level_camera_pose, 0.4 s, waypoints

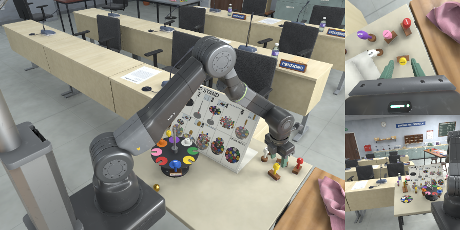R 425 752 792, 21 97 11, 44 1 -90, 48. Base. Camera 850, -1 55 83, 100 2 0
R606688448521597511544501410048 B500500500

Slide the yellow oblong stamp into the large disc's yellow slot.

R606694448521597511544501410048
